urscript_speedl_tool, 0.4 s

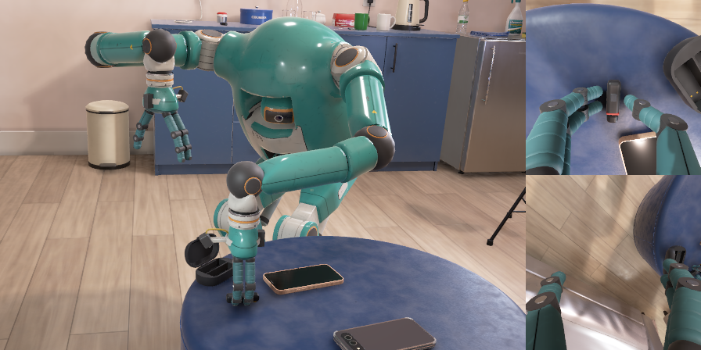R -221 362 1306, 0 100 0, 83 0 -56, 126, tips 0 -75 146, 12 74 147, -12 74 147. L -19 573 1028, -1 100 0, -17 -1 99, 29, tips 0 23 146, 12 -22 146, -12 -22 147. Camera 1062, 1 30 95, 100 -5 0

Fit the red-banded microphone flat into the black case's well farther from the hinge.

speedl(in_tool([0.000, 0.000, 0.000, 0.00, 0.00, 0.00]), a=5) # right
rq_move(0) # right
set_thumb([0.000, 0.000, 0.000]) # right
set_index([0.000, 0.000, 0.000]) # right
set_middle([0.000, 0.000, 0.000]) # right
speedl(in_tool([0.000, 0.000, 0.000, 0.00, 0.00, 0.00]), a=5) # left
rq_move(227) # left
set_thumb([0.000, -0.017, -0.003]) # left
set_index([0.000, 0.014, -0.001]) # left
set_middle([0.000, 0.014, -0.001]) # left
